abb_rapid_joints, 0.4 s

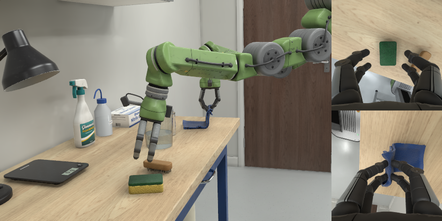R joints -5 7 41 62 124 142 115, 549 -153 87, 0 0 -100, 97 26 0, 2, tips 18 -3 147, 18 16 146, -18 14 146, -18 -3 147. L joints 41 27 42 32 153 104 -144, 557 587 117, 24 9 -97, 34 -94 0, 78, tips 18 47 146, 18 -47 147, -18 -47 147, -18 47 147. Torso joints 835. Camera 150 1498 423, 34 -92 -20, -94 -34 -5
T_ROB_R: MoveAbsJ [-5.2,6.8,41.3,62.0,124.3,142.3,114.7], vmax, fine, tool0;
T_ROB_R: g_MoveTo 2.3;
T_ROB_R: Set_thumb [18.1,-2.5,146.6];
T_ROB_R: Set_index [18.4,15.8,146.3];
T_ROB_R: Set_middle [-18.4,14.2,146.5];
T_ROB_R: Set_ring [-18.4,-2.9,146.9];
T_ROB_L: MoveAbsJ [41.5,26.6,41.7,32.2,152.6,104.1,-143.8], vmax, fine, tool0;
T_ROB_L: g_MoveTo 77.9;
T_ROB_L: Set_thumb [18.4,47.2,146.4];
T_ROB_L: Set_index [18.4,-46.7,146.6];
T_ROB_L: Set_middle [-18.4,-46.7,146.6];
T_ROB_L: Set_ring [-18.4,46.7,146.6];
Set_torso [834.7];

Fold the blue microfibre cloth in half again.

T_ROB_R: MoveAbsJ [-5.4,8.5,40.3,61.2,124.9,141.7,115.3], vmax, fine, tool0;
T_ROB_R: g_MoveTo 0.0;
T_ROB_R: Set_thumb [18.2,29.5,122.0];
T_ROB_R: Set_index [18.4,-31.5,113.2];
T_ROB_R: Set_middle [-18.4,-32.9,112.1];
T_ROB_R: Set_ring [-18.4,41.8,107.8];
T_ROB_L: MoveAbsJ [41.5,26.5,41.8,32.2,152.6,104.2,-143.9], vmax, fine, tool0;
T_ROB_L: g_MoveTo 78.1;
T_ROB_L: Set_thumb [18.4,46.6,147.2];
T_ROB_L: Set_index [18.4,-47.0,146.6];
T_ROB_L: Set_middle [-18.4,-47.0,146.6];
T_ROB_L: Set_ring [-18.4,47.1,146.6];
